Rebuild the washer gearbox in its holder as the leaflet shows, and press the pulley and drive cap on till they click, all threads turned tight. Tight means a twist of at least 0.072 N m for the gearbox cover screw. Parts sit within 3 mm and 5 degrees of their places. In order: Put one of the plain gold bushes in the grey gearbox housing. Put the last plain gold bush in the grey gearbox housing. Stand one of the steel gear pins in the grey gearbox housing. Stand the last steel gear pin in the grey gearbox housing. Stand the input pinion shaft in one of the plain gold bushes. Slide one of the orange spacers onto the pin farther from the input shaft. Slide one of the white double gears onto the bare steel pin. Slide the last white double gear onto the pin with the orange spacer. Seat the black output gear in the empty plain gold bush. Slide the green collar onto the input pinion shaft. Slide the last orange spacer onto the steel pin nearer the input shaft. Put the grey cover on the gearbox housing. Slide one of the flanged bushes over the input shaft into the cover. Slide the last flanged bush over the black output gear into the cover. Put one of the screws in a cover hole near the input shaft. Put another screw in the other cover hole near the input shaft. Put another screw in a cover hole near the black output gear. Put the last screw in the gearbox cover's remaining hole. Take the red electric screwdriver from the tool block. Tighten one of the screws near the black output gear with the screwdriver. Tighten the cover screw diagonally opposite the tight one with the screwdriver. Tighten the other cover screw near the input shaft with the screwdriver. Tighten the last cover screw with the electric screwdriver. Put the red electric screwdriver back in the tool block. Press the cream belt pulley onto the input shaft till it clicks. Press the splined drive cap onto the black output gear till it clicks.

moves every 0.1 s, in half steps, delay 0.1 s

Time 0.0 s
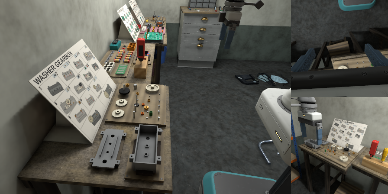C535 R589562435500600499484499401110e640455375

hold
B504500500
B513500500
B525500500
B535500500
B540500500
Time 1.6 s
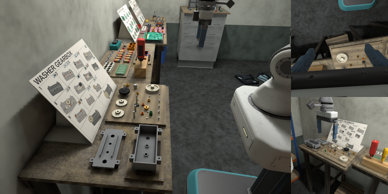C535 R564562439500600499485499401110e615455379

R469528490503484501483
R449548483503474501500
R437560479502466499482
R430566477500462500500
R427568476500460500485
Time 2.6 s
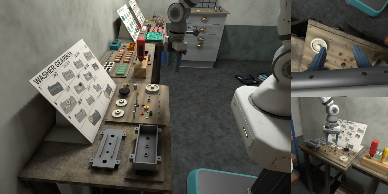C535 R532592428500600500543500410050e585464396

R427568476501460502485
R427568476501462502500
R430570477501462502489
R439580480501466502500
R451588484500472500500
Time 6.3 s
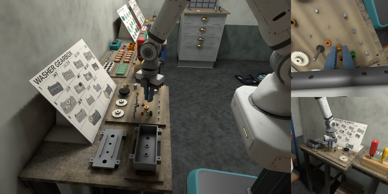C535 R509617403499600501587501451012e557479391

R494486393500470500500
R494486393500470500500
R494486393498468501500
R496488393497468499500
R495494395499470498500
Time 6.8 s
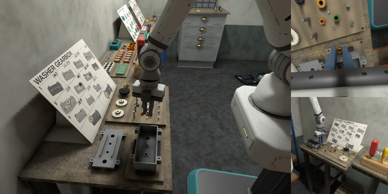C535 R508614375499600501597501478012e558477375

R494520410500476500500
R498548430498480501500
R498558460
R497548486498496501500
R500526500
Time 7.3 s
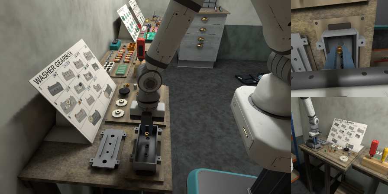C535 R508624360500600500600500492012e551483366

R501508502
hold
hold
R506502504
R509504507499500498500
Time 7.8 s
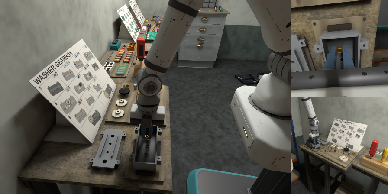C535 R508625360499600500600501492012e550484366

R507508506
R501510504
R501512502
R500512500
hold
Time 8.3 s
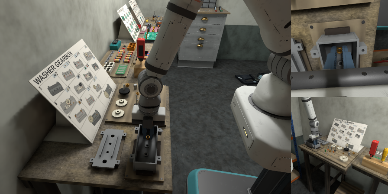C535 R509627361500600500600500492012e549485366

R500502500
hold
hold
R500500500500500500510
hold
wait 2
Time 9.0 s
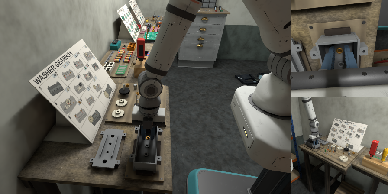C535 R509628361500600500600500492022e549486366

hold
hold
R500480500
R501460504
R498436518
R495428538
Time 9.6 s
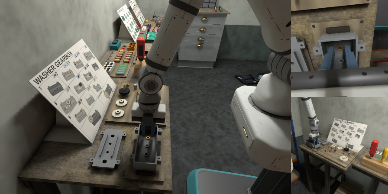C535 R508618363500600499600500492022e554481368

R488446566
R485472591
R481490603502500499500
R481496605
R485498602
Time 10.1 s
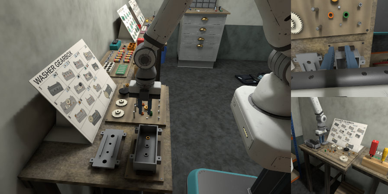C535 R505612385500600500600500492022e557478380

R485498602500500500503
R483496604
R483496604
R483496602
R483498602
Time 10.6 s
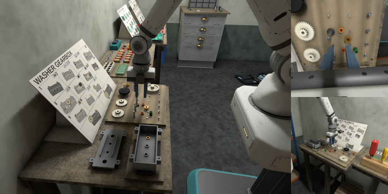C535 R500611412500600499600500492025e556481395

R483500604
R484506600
R486530582
R489556562
R495560534
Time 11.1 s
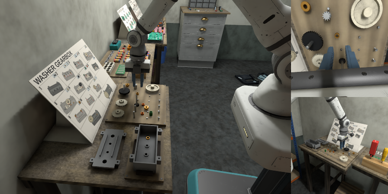C535 R496619436500600499600500492025e552490408

R498546511
R500524500
hold
hold
hold
hold
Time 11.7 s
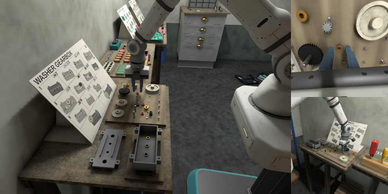C535 R496624436500600499600500492025e549495410

R499512498
R499522498
R499518498
R498508501
hold
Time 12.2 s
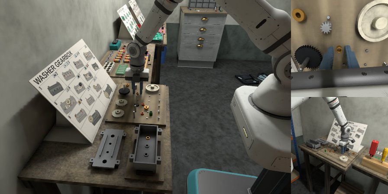C535 R495627436500600499600500492025e548497411

hold
R500498500502500499484
hold
R502500499500500500500
hold
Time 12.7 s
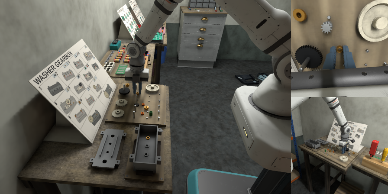C535 R495627436500600500600500492013e548497410

hold
hold
R500480500500500500495
R499456498500500500504
R502426489
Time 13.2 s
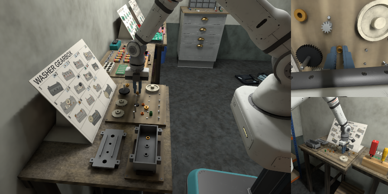C535 R495623436500600500600500492013e550494410

R504414471
R507434438
R508466407
R511490391
R512498389
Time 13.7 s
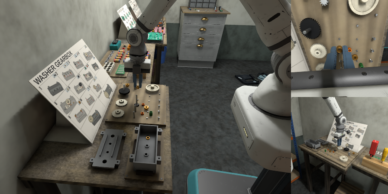C535 R498610415500600500600500492013e556482397

R512502389
R512502389
R512502389
R512500389
R511502387
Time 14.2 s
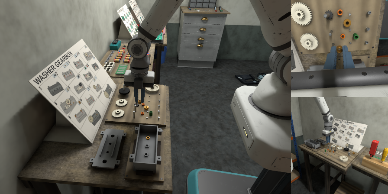C535 R501610389500600501600500492013e557478382

R511502387
R510502390
R512502389
R512502389
R512502389
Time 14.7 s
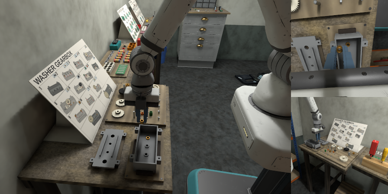C535 R504611360500600501600500492013e558477366

R510502390
R511508391
R508532407
R508558429
R502562461
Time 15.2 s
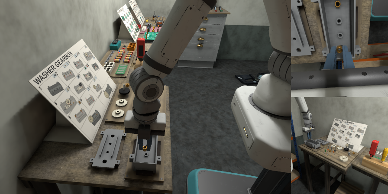C535 R507617335500600501600500492013e555482352

R501550487
R502528499
hold
R500500500
hold
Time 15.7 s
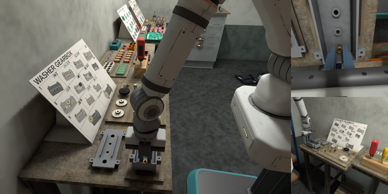C535 R507624333500600500600500492013e552486349

hold
hold
hold
R498498501
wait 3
R502504499
R502506499
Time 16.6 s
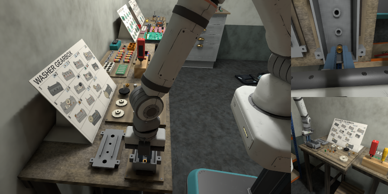C535 R507625333500600500600500492013e551486349

R502510499
R500510500
R500512500
R500512500
hold
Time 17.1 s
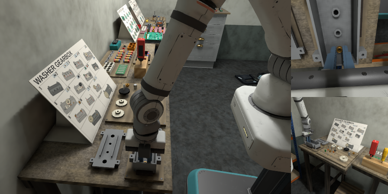C535 R507627333500600500600500492013e550488349

R500502500
hold
hold
R500500500500500500510
R500500500500500500509
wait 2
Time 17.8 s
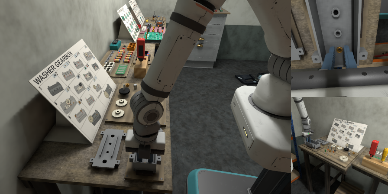C535 R507627333500600500600500492022e550488349

hold
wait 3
R500482500
R501462502
R498438518
R493428539
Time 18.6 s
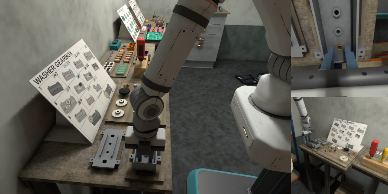C535 R506620334500600500600500492022e554484351

R486448567
R482476588
R477494598
R478498602
R480502601
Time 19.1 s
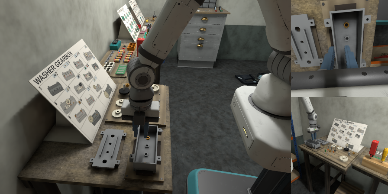C535 R501613359500600500600500492022e555479365

R480502601
R478502602
R478500602
R479502598
R482506590
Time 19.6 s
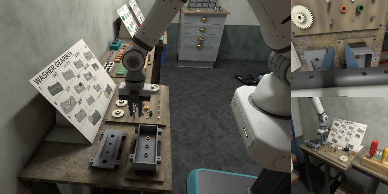C535 R496614382500600500600500492022e552482379

R487518562
R493524533
R498520511
hold
hold
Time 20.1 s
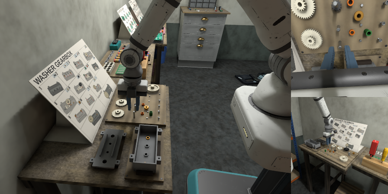C535 R494618391500600500600500492022e549485384

hold
R499512498
R500524500
R500530500
R500526500
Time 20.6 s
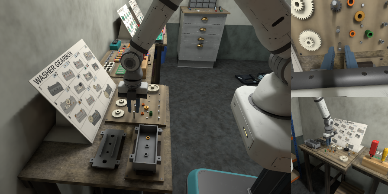C535 R494622391500600500600500492022e547488384

R502516499
R502508499
hold
R500500500
R500500500500500500478
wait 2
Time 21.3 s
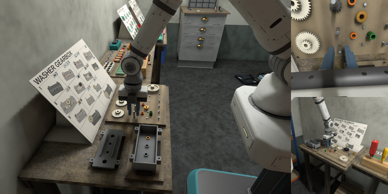C535 R494624391500600500600500492021e546489385

hold
hold
hold
hold
hold
R500478500
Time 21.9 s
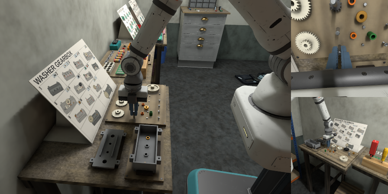C535 R494624391500600500600500492006e546489385

R500456496
R508434476
R513430450
R520448422
R526474403
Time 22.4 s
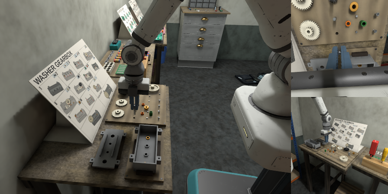C535 R497610382500600500600500492006e555480378

R527488394
R529490393
R531490395
R529496395
R526516403
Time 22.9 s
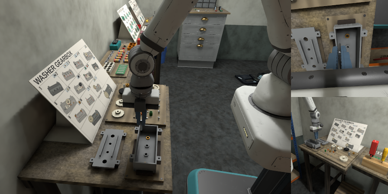C535 R504608354500600501600500492006e560476364

R522536417
R513546448
R504542477
R500526496
hold
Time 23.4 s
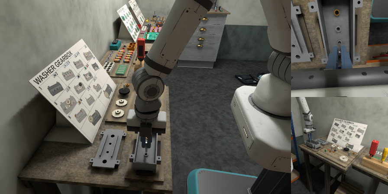C535 R507617342500600500600500492006e555481356

hold
hold
R500502500
R500506500
R500510500
R500514500
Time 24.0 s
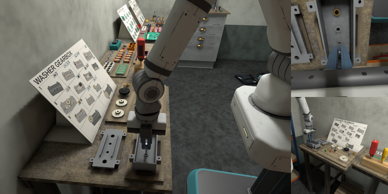C535 R507618342500600500600500492006e555481356

R500518500
R500518500
R500512500
hold
hold
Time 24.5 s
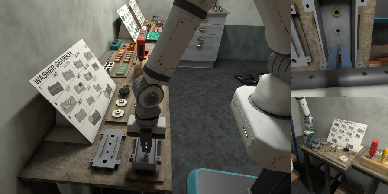C535 R507622342500600500600500492006e553484355

R502500499500500500510
hold
hold
hold
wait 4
R501478502
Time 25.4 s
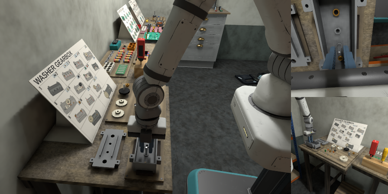C535 R508622342500600500600500492016e553483355

R498458507
R492450537
R485460569
R481480597
R478498608
